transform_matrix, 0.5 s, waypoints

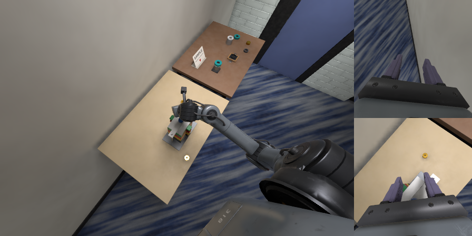R 469 -284 216, 51 -23 -83, -41 -91 0, 54. L 304 766 268, 3 65 -76, 100 -4 0, 54. Base. Head -41 65. Camera 205 -39 870, 32 -27 -91, -65 -76 0
right matrix: 0.756 -0.411 0.509 0.469 -0.341 -0.911 -0.230 -0.284 0.559 0.001 -0.829 0.216; gripper: 0.054
left matrix: 0.031 0.999 0.027 0.304 0.757 -0.041 0.652 0.766 0.653 0.000 -0.758 0.268; gripper: 0.054
base: 0.000 0.000 0.000
head: -0.713 1.139

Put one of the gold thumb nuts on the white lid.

right matrix: 0.914 -0.403 0.033 0.568 -0.403 -0.915 -0.014 -0.401 0.036 0.000 -0.999 0.088
left matrix: 0.033 0.999 0.026 0.305 0.758 -0.042 0.651 0.766 0.651 -0.001 -0.759 0.268
